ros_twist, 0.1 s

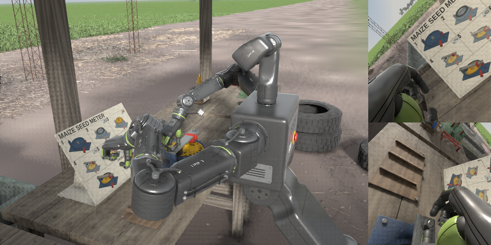R 431 -110 101, 2 7 -100, 25 97 7, 13, tips 17 27 106, 18 67 107, 7 43 74, -10 40 66, -21 39 60. L 454 251 202, 26 1 -96, -96 9 -26, 15, tips 17 -26 106, 17 -69 108, 6 -43 74, -10 -40 66, -22 -39 60. Base. Camera -180 1049 714, 40 -85 -35, -91 -42 -2

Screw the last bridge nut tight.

right_twist: {linear: {x: -0.005, y: -0.008, z: -0.002}, angular: {x: 0.00, y: -0.02, z: 1.69}}
right_gripper: {position: 0.012}
right_thumb: {thumb_x: 0.008, thumb_y: 0.011, thumb_z: 0.000}
right_index: {index_x: 0.007, index_y: -0.017, index_z: -0.003}
right_middle: {middle_x: 0.000, middle_y: 0.000, middle_z: 0.000}
right_ring: {ring_x: 0.000, ring_y: 0.000, ring_z: 0.000}
right_little: {little_x: 0.000, little_y: 0.000, little_z: 0.000}
left_twist: {linear: {x: 0.000, y: -0.003, z: 0.000}, angular: {x: 0.00, y: 0.00, z: 0.00}}
left_gripper: {position: 0.015}
left_thumb: {thumb_x: 0.000, thumb_y: 0.000, thumb_z: 0.000}
left_index: {index_x: 0.000, index_y: 0.000, index_z: 0.000}
left_middle: {middle_x: 0.000, middle_y: 0.000, middle_z: 0.000}
left_ring: {ring_x: 0.000, ring_y: 0.000, ring_z: 0.000}
left_little: {little_x: 0.000, little_y: 0.000, little_z: 0.000}
cmd_vel: {linear: {x: 0.000, y: 0.000}, angular: {z: 0.00}}
